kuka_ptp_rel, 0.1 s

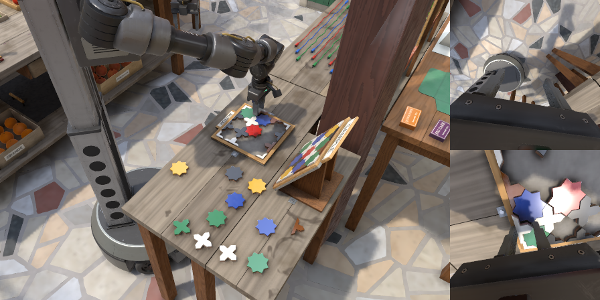R joints 63 -2 -98 47 -67 -15 3, 539 -53 846, 0 0 -100, -72 -70 0, 33. L joints 79 64 -111 131 -69 -23 46, 319 379 983, 0 0 -100, 95 -30 0, 80. Torso joints 914. Base. Camera 192 -1136 1879, 13 65 -75, 98 -19 0

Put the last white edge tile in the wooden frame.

R: PTP_REL {A1 -0.25, A2 -0.34, A3 -0.24, A4 -0.89, A5 0.42, A6 0.23, A7 -0.48}
R: GRIP(21.3)
